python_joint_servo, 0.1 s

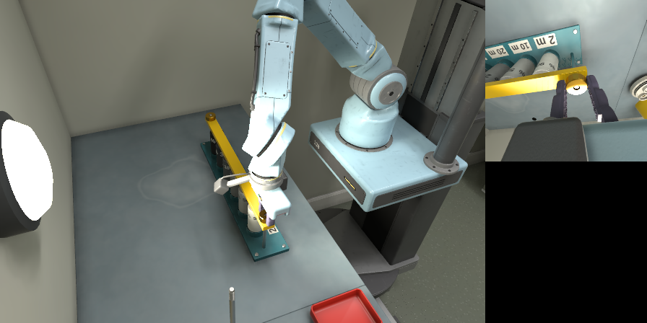R joints 3 40 42 113 -53 49 -131, 474 210 130, 0 0 -100, -2 100 0, 28. Torso joints 502. Camera 710 698 736, -27 -71 -65, -94 35 0
arm.servo_j([0.059, 0.703, 0.729, 1.980, -0.927, 0.848, -2.279])
arm.gripper.move(0.028)
torso.move(0.502)

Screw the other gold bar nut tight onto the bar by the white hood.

arm.servo_j([-0.010, 0.662, 0.635, 1.997, -0.826, 0.793, -1.853])
arm.gripper.move(0.019)
